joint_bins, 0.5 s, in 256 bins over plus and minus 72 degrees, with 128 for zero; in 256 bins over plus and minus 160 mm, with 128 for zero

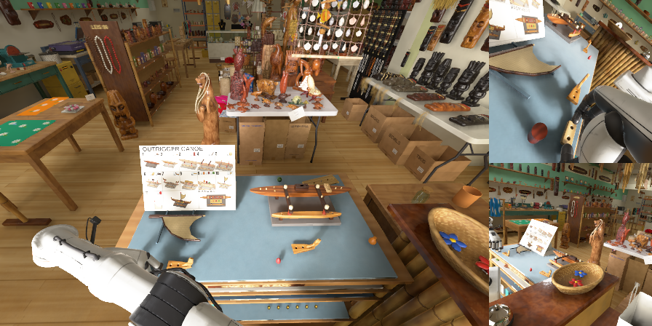R joints -88 69 38 -66 134 104, 157 639 10, 0 0 -100, 42 -91 0, 26, tips 23 33 155, 24 98 156, 9 62 94, -14 58 84, -30 58 76. Torso joints 519. Base. Camera 19 193 757, 72 30 -62, 38 -92 0

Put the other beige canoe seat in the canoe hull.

130 113 148 132 114 130 21 128 128 128 128 128 128 128 129 125 128 129 126 128 129 126 128 128 128 128
